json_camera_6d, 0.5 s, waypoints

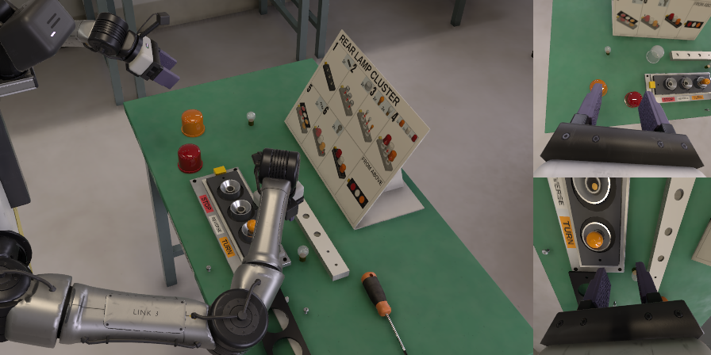R 24 87 1406, -1 61 79, 81 -46 36, 41. L -231 -251 1556, 70 40 59, 20 69 -70, 58. Base. Camera 1979, 1 -71 -70
{"right": {"position": [0.024, 0.087, 1.406], "rotation": [-0.590, -0.644, 0.487, 0.807, -0.464, 0.365], "gripper": 0.041}, "left": {"position": [-0.231, -0.251, 1.556], "rotation": [0.686, -0.606, -0.403, 0.199, 0.688, -0.698], "gripper": 0.058}, "base": [0.000, 0.000, 0.000]}

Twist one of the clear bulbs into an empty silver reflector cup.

{"right": {"position": [0.051, 0.096, 1.398], "rotation": [-0.959, -0.236, 0.158, 0.282, -0.716, 0.639], "gripper": 0.046}, "left": {"position": [-0.231, -0.251, 1.556], "rotation": [0.686, -0.606, -0.403, 0.199, 0.688, -0.698], "gripper": 0.058}, "base": [0.000, 0.000, 0.000]}
